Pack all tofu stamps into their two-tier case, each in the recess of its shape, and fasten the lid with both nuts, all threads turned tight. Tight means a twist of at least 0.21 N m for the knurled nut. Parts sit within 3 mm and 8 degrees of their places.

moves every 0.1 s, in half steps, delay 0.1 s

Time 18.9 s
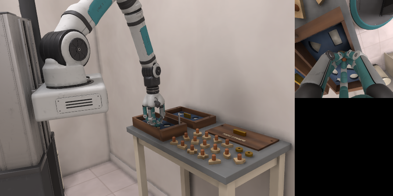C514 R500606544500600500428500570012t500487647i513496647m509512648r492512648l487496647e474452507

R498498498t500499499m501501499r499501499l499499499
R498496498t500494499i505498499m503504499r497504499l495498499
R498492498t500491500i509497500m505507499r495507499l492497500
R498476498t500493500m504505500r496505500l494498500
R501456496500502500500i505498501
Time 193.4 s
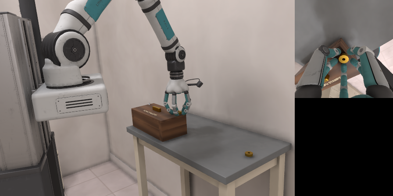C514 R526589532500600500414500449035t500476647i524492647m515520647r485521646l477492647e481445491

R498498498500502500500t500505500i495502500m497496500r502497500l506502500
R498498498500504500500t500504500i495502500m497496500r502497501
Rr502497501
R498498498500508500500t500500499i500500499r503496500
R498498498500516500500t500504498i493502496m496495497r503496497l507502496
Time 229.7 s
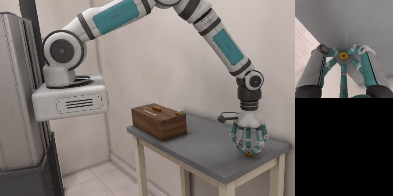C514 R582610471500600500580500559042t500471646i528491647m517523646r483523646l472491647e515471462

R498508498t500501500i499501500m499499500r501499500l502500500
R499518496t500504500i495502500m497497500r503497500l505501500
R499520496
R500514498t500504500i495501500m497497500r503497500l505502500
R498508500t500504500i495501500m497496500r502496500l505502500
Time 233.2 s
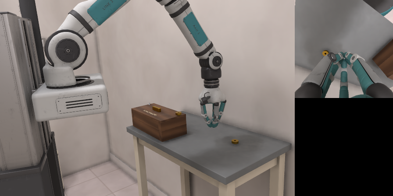C514 R558595503500600499484501599011t500487648i511496648m507511648r492511647l490497649e499453478

R555530490500442500500t500489499i512496499m507509499r494508499l487496498
R572548488500426500500t500489499i512496500m508510500r493510500l488496499
R576552488500422500500t500492499i510496500m507508501r494509501l490497500
R563546490500436500500
R547536491500456498500m502503500
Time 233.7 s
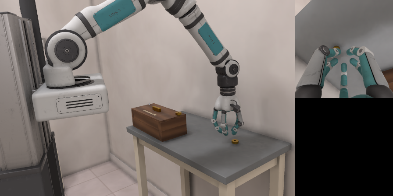C514 R576606500500600499430501572039t500472647i526491646m516522647r484522647l473492647e510469478

R526524493500476498500r499501500l499499500
R509514496
R500506498
hold
hold
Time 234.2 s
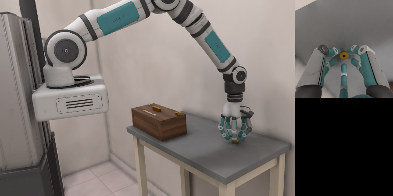C514 R579611500500600499423501564042t500471647i527491646m517523646r483523647l473491647e512474477

R498500498r500499500l501500500
R498508498t500504500i497501500m498497500r502496500l504502500
R498516500t500505500i496502500m497496500r503496500l505502500
R498518500t500505500r503496500l506502500
R498514498t500505500i496502500m497496500r504496500l506502500
R498508498t500505500i496501500m497496500r503495500l506502500
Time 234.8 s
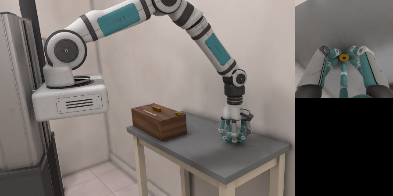C514 R579614500500600499423501564033t500476647i524492646m514520646r486519647l477493647e513477478

Rt500505500i496501500m497496500r503495500l506502500
Rt500505500i495501500m497496500r503495500l506502500
Rt500500499i495501500m500499500r502497500l506502499
Rt500500499i498501500m500500499r500499499l501500499
Rt500506497i493502496m495493496r505493495l509503495
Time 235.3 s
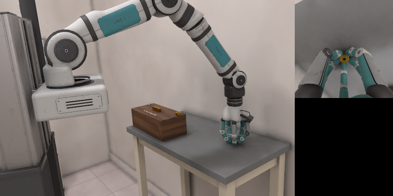C514 R579615500501600499423501564025t500479647i520493647m513518647r489516648l483494648e513477478

Rt500512495i487504492m490487492r509487491l515505491
Rt500515493i482506489m488483489r512483488l520507488
Rm489484490r511484489
hold
R498494498502498500500
R496476501502494500500l518507489
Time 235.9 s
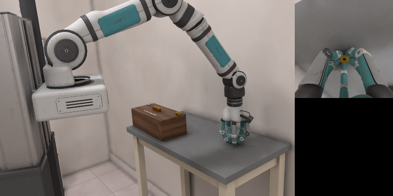C514 R579615500500600499423501564021t500482646i519494646m511516646r490515646l484495647e513477478

R490456508500488500500
R468444528500476500500
R445442550500466500500
R432448564500462500500
R428456567500462502500
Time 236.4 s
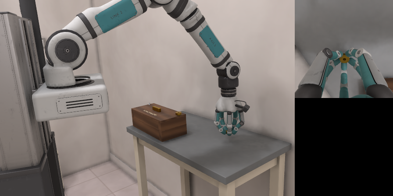C514 R571603508501600500412501547021t500482646i519494646m511516646r490515646l484495647e505464482

R428464567500462502500
R427466569500462500500
R425468569500462500500
R423470569500462502500
R423474571502462502500
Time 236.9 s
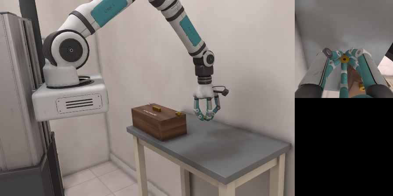C514 R551594528501600499401501512021t500482646i519494646m511516646r490515646l484495647e493455491

R423474571502464502500m490483490r510484490
R425474571500464500500
R423476571500462500500
R423476571502462502500l517508489
R425476571502462502500
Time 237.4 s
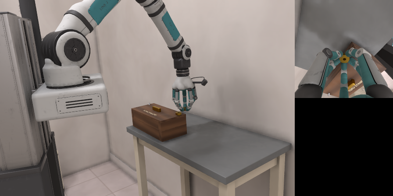C514 R531588548501600499403501477021t500482646i519494646m512516647r490515646l484495647e481450499

R425476571500462500500
R423476571500462500500
R423478571500462502500
R423478571502462502500
R423480571502462502500
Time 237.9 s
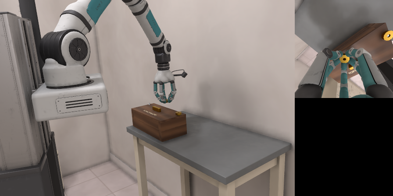C514 R511582569501600499417500444021t500482646i519494646m512516647r490515647l484495647e469449507

R425482569502464500500
R433486560500466500500
R446492548500470500500
R468500528500480502500
R488504510502488502500
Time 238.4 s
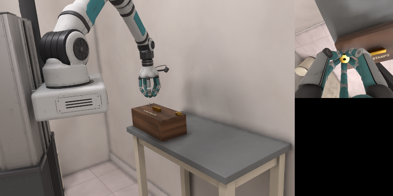C514 R494579585501600499439499421021t500482646i519494646m512516647r490515647l484495647e462452513

R498504500
hold
R498498498
Ri482506489m491483489r509484490
hold
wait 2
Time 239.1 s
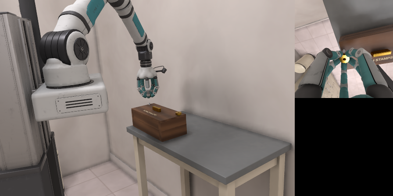C514 R493580586500600499441499419021t500482646i519494646m512516646r490515647l484495647e462453514

hold
R498508500
R496520499
R496528499
R496526499
R498520500
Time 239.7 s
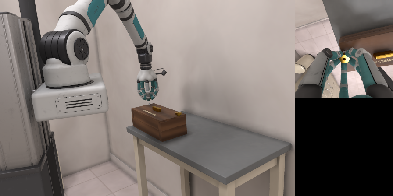C514 R493585587500600499441499419021t500482646i519494646m512516646r490515647l484495647e463456516

R498514498
R499508496
R499506496
R499506496
R498506498
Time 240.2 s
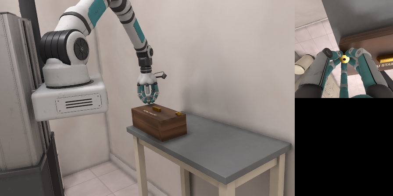C514 R493589587500600499441499419021t500482646i519494646m512516646r490515647l484495647e463457517

hold
Rt501512494r508483490l516507490
hold
hold
R498498498500544498500
R498498498500588498500
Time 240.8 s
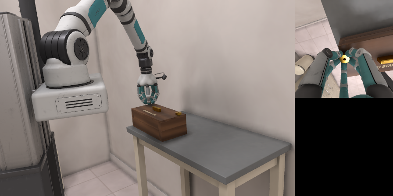C514 R493589587500600499432500427021t500482646i519494646m512516646r490514647l484495647e463457517

R498498498500604500500
R499500496500604500500
R499500496500604500500
R499498496500604500500
R497498495500606500500
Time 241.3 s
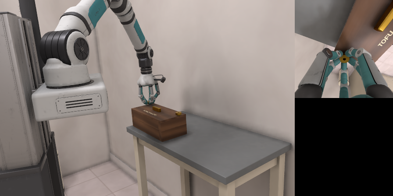C514 R493589587500600500401500516021t500481647i519494646m512516646r490514646l484495647e464457517

R497500493500606500500
R497500493500604500500
R495498493500604500500
R495500493500604500500
R495500495500604500500
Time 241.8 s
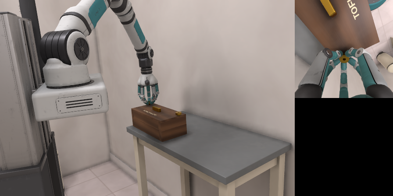C514 R494589586501600500458500591021t500481647i519494646m511516646r489514647l484495647e464457517

R495498495500606500500
R493500495500606500500
R493500495500604500500
R493498495500604500500
R493500497500604500500
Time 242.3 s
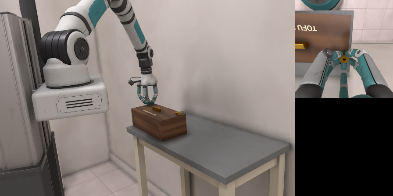C514 R493589586501600499553500585022t500482647i518494646m511516646r489514647l484495647e463457517

R493500497500604500500
R492498498502604500500
R492500498502606500500
R494500499500606500500
R494500501500604500500
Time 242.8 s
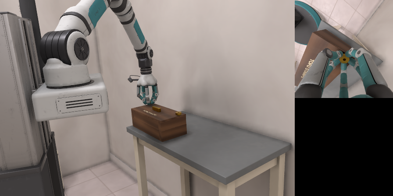C514 R493589586500600499600500502022t500482646i518495646m511517646r489515647l484495647e463457517

R494500501500604498500
R494500501502604498500
R496500501502604500500
R496498501502604500500
R498500502500604498500
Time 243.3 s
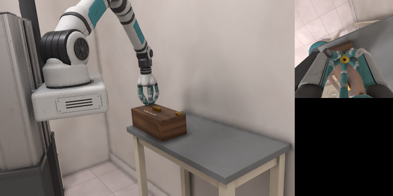C514 R493589586500600499558499418022t500483646i519495646m511517646r489515647l484496647e463457517

R498500502500606498500
R498498502502604500500
R498500500502578500500
R498500500500536500500r509482489
hold
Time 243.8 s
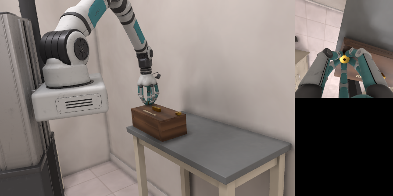C514 R493589586500600499487499401022t500482646i519495646m512517646r490515647l484496646e463457517

hold
R498500498500502498500t500508495i487504493m494487493r507487492l512505493
Rt500502499i496501498m498496498r502496498l504501498
R499500496500504500500t500499500i501500500m500501500r500501500l499500500
R499498496500504500500m500501500r499501500
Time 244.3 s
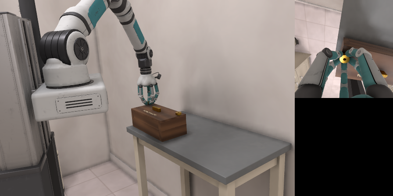C514 R493589586500600499484499401024t500481647i520494646m513517647r490516647l483495647e463457517

R498498498500504500500m500501500l499500500
R498498498500504500500t500499500i500500499r499500500
R501498496500504500500t500497500i503499500m502502500r497502500l497499500
R501498496500498500500t500492500i507498500m504506500r494506500l492497500
R498498498500460500500t500491499i508497500r495506499
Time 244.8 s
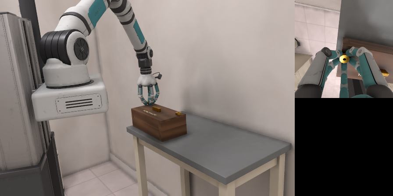C514 R493589586500600499482499402031t500477647i523493646m514520647r487518647l480494647e463457517

R498498498500420500500t500495500i505498501m502503500r497504500
R498498498500400500500i501499501
R498498498500396502500i498500501m499499500
R498496498500396502500t500501500i498501500
R500498498500396500500
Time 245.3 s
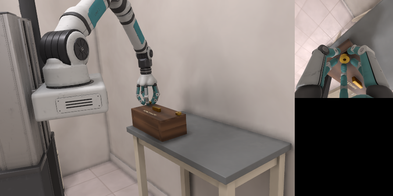C514 R493589586500600499564499423040t500472647i527491647m516523647r484522647l475492647e463457517

R498498498502396500500
R498498498500396502500
R498496498500398502500
R498498498500398500500
R498498498500396500500
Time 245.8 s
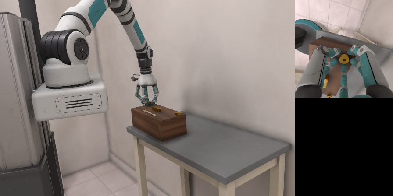C514 R493589586500600499600500509039t500473647i526492647m516522647r484522647l475492647e463457517

R498498498500396500500
R500498498500396502500
R498498498500396502500
R498498498500396500500
R498496498500396500500
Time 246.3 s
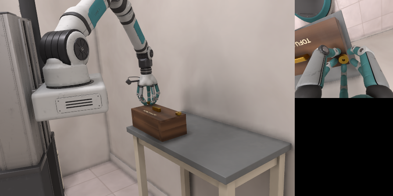C514 R493590586500600499548500588039t500473647i526492647m516522647r484522647l475492647e463457517

R498496498500396500500
R498498498500398500500
R498498498500398500500
R498498498500396500500
R498498498500396500500
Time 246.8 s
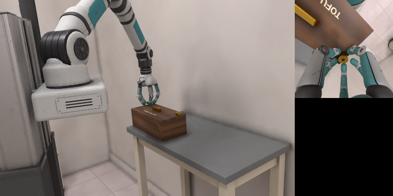C514 R493589586500600500454501589039t500473647i526492647m516522647r484522647l475492647e463457517

R498498498500396500500
R498498498500396500500
R498498498500396500500
R498498498498396500500
R498496498498398500500
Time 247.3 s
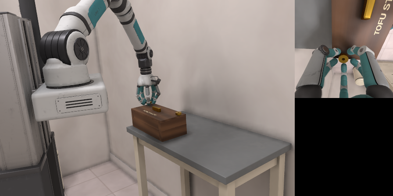C514 R493589586501600499401501511039t500473647i526492647m516522647r484522647l475492647e463457517

R498496498500398502500
R500498498500396502500
R500498498500396500500
R498498498500402500500
R496498497500434500500
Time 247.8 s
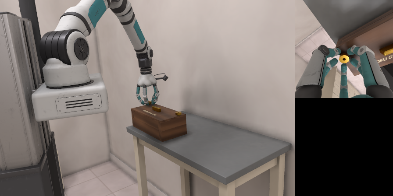C514 R493589586500600499434500425039t500473647i526492647m516522647r484522647l475492647e463457517

R498498498502470500500
R498498498502490500500
hold
hold
Rt500502500i498500500m499498500r501498500l503500500
R501496496500502500500t500505500i495501500m497495500r503495500l506501500
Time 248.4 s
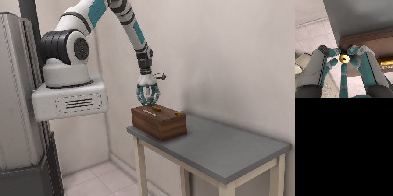C514 R493589586500600500445500417038t500473647i526492647m516522647r484522647l475492647e463457517

R501496496500504500500l506502500
Rt500505500i495502500m497495500r504495500l506502500
R498498498500502500500t500505500i495502500m497496500r503496500
R498498498500504500500t500503499i495502498m497496498r503496498l505502498
R498498498500512500500t500505497i491503495m494492495r506492495l510503495
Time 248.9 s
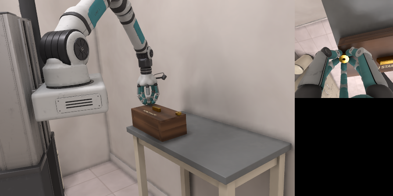C514 R493589586500600499442500418024t500480647i520493647m512516647r488516647l481494647e463457517

R498498498500522500500t500506496i490503494m494492494r506492494l511503493
R498498498500542500500l511503494
R498496498500564498500
R498496498500586498500l510502495
R498496498500600500500t500507497i490503495m493492495r505493496l512502494
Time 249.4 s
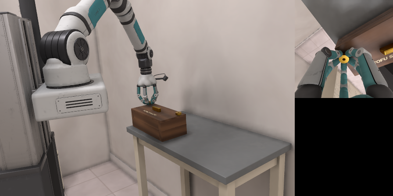C514 R493590586501600499411500455022t500480646i519494646m512515646r490514645l482495646e463457517

R498496498500604500500t500508496i488504494m492491494r506492495l513502493
R498496498500606498500t500509496i487505493m491490493r507491494l515503492
R499496496500606498500
R499496496500606500500i487504493
R497496495500606500500
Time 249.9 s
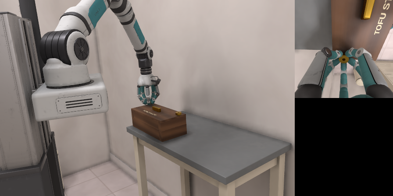C514 R493590586500600499413501550021t500481646i519494646m511515645r489514645l482495646e464457517

R497496495500606498500
R497496495500606498500
R497496495500606500500
R496496497500606500500l516502492
R496496497500606500500
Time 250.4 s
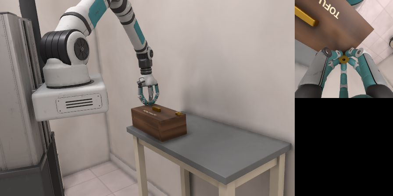C514 R493590586500600499495501600021t500481646i519494646m511515645r489514645l482495646e463457517

R496496497500606498500
R496496497500606498500
R496496497502606500500
R496496497502606500500
R496496497500606500500
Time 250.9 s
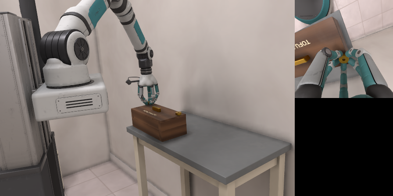C514 R493590586500600499581500558021t500481646i519495646m511515645r489514645l482495646e464457517

R496496497500604498500
R496496497500606498500i487502493l516501491
R496496497502606500500
R496496499502606500500
R496496499500606498500
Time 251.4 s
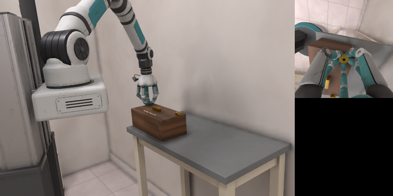C514 R493590586500600499593500464021t500481646i519494646m511515646r489514645l482494646e464457517

R496496499500606498500
R498496500500606498500
R498496500502606500500
R498496500502606500500
R498496500500604498500
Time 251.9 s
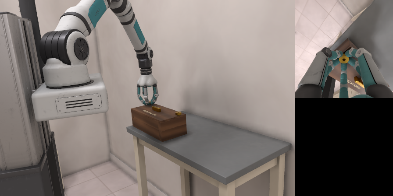C514 R493590586500600499520500402021t500481646i519494646m511515646r489514645l482494646e464457517

R498496500500574498500
R498496498500532500500
hold
hold
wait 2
R498494500
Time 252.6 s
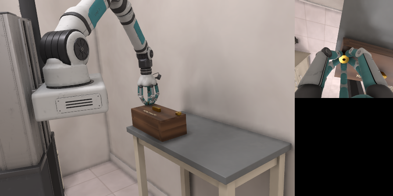C514 R493590586500600499487499401021t500481645i519494646m511515646r489515646l482494646e464457517

hold
Rt500509495i486501493r507492495
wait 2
R500494500500502498500t500506497i491501496m494494496r505495497l510501495
R500494500500504498500t500501499i498500499m499498499r501499499l503500499
R498494500502506500500t500499500i501500500m501500500r500500499l500499500
R498496500502506500500r499500500l500499500
R500496498500506500500t500499500i500500499m500500499r499500499l499499499
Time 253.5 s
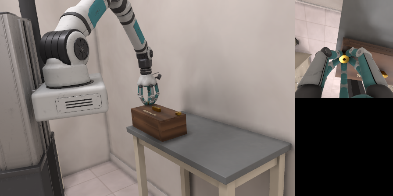C514 R493590586500600500484500401025t500480646i521494646m513517646r489516646l481494647e463457517

Rt500499500i501499499m500500499
R498498498500504500500t500496500i503498499m501503499r498502499l496499499
R498498498500498500500t500495501i505498501m503505500r496505500l493498500
R498498498500460500500t500495501m503505500r496506501l494498501
R499498496500418500500t500496501m502503501r497504501
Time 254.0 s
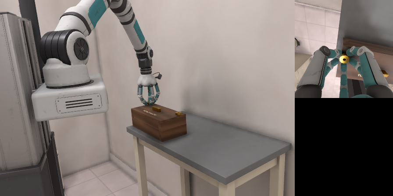C514 R493589587500600499493499400034t500475646i524492646m515521646r485520646l475492646e463457517

R499498496500398500500r499502501
R498496498500394500500
R498498498500394502500
R498498498500394502500
R498498498500394500500
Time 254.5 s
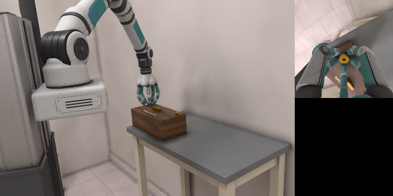C514 R493589586500600499579499439039t500473647i525492646m516522647r484522647l474492647e463457517

R498496498500396500500
R498498498500396502500
R500498498500394502500
R498498498500394500500
R498498498500394500500
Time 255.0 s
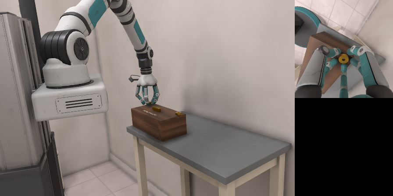C514 R493589586500600499594500533039t500473647i525492646m516522647r484522647l474492647e463457517

R498498498500394500500
R498498498500394500500
R498496498500394500500
R498496498500394502500
R498498498500396502500
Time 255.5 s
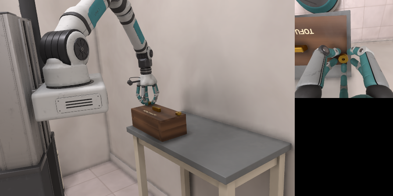C514 R493589586500600500523500597039t500473647i525492646m516522647r484522647l474492647e463457517

R498498498500396500500
R498498498500394500500
R498498498500394500500
R498498498500394500500
R498498498500394500500
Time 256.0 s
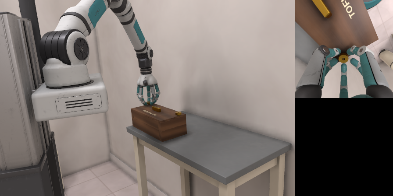C514 R493589586500600499431500573039t500473647i525492646m516522647r484522647l474492647e463457517

R498498498500394500500
R498498498500394500500
R498496498500394500500
R498496498500394500500
R498498498500396500500
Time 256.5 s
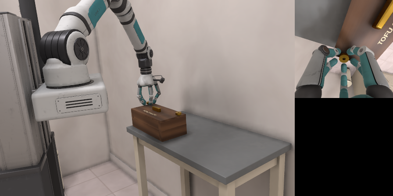C514 R493589586500600499402500482039t500473647i525492646m516522647r484522647l474492647e463457517

R498498498500396500500
R500498498500394500500
R501498496500418500500
R499498496500456500500
R498496498500484500500
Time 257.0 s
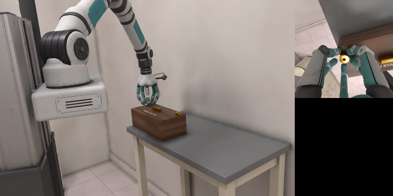C514 R493590586501600499443500418039t500473647i525492646m516522647r484522647l474492647e463457517

R498496498500496500500
R498498498
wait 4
R498498498
hold
hold
Rt500503500i498500500m499498500r501498500l502500500
R498498498500502500500t500506500i495501500m497496500r503496500l505501500
hold
